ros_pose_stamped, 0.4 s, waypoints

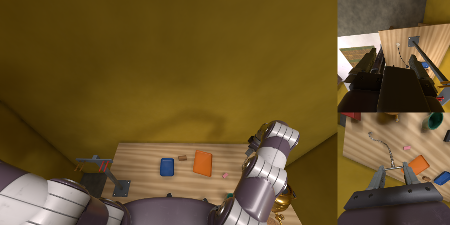R 460 -535 1091, 0 0 -100, -64 77 0, 49. L 127 497 1247, 0 0 -100, 96 -28 0, 94. Base. Camera 23 0 1867, 72 0 -70, 1 -100 0
right_pose: {position: {x: 0.4597, y: -0.5347, z: 1.0911}, orientation: {x: -0.341, y: 0.940, z: 0.000, w: 0.000}}
right_gripper: {position: 0.0490}
left_pose: {position: {x: 0.1275, y: 0.4974, z: 1.2470}, orientation: {x: 0.801, y: 0.598, z: -0.001, w: 0.001}}
left_gripper: {position: 0.0940}
base: {forward: 0.0000, left: 0.0000, turn_left: 0.000}

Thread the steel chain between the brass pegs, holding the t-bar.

right_pose: {position: {x: 0.4613, y: -0.5365, z: 1.1080}, orientation: {x: -0.297, y: 0.954, z: -0.033, w: 0.021}}
right_gripper: {position: 0.0381}
left_pose: {position: {x: 0.1274, y: 0.4973, z: 1.2472}, orientation: {x: 0.801, y: 0.598, z: -0.002, w: 0.001}}
base: {forward: 0.0001, left: 0.0000, turn_left: 0.000}
